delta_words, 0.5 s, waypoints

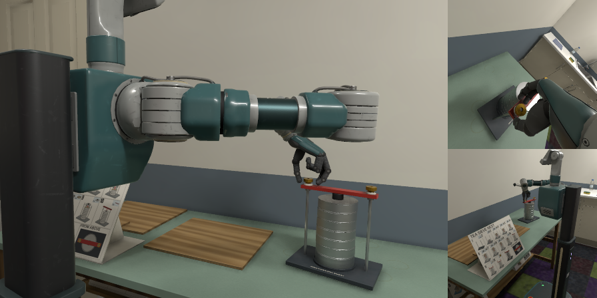R 255 171 900, -2 100 1, 98 2 -21, 39, tips 13 19 124, 25 73 124, 5 72 125, -10 40 61, -22 40 55. Base. Camera 416, 0 10 100, 100 -2 0

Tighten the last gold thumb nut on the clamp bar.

R right 0 ccw 1 close 4t502504501i499498501m501500500r500500504l500499504 B500500500
